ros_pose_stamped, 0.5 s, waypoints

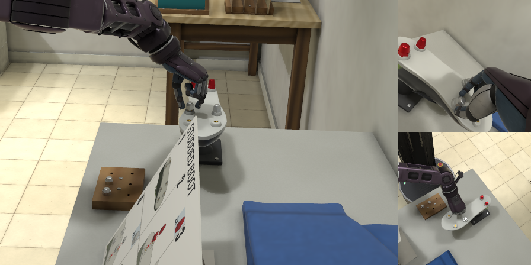R 586 -88 970, 1 0 -100, 100 0 1, 10, tips 10 23 105, 16 55 106, 6 38 58, -8 34 53, -18 34 48. Base. Camera 583 -1344 1499, 2 90 -43, 100 0 4
pose: {position: {x: 0.5861, y: -0.0881, z: 0.9705}, orientation: {x: 0.707, y: 0.707, z: 0.004, w: 0.001}}
gripper: {position: 0.0103}
thumb: {thumb_x: 0.0100, thumb_y: 0.0232, thumb_z: 0.1050}
index: {index_x: 0.0159, index_y: 0.0548, index_z: 0.1057}
middle: {middle_x: 0.0057, middle_y: 0.0375, middle_z: 0.0580}
ring: {ring_x: -0.0080, ring_y: 0.0339, ring_z: 0.0534}
little: {little_x: -0.0180, little_y: 0.0337, little_z: 0.0475}
base: {forward: 0.0000, left: 0.0000, turn_left: 0.000}

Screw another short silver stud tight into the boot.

pose: {position: {x: 0.5860, y: -0.0883, z: 0.9706}, orientation: {x: 0.707, y: 0.707, z: 0.004, w: 0.002}}
gripper: {position: 0.0000}
thumb: {thumb_x: 0.0122, thumb_y: 0.0415, thumb_z: 0.1027}
index: {index_x: 0.0179, index_y: 0.0358, index_z: 0.1012}
middle: {middle_x: 0.0057, middle_y: 0.0375, middle_z: 0.0572}
ring: {ring_x: -0.0081, ring_y: 0.0339, ring_z: 0.0531}
little: {little_x: -0.0178, little_y: 0.0337, little_z: 0.0476}
base: {forward: -0.0002, left: -0.0001, turn_left: 0.000}
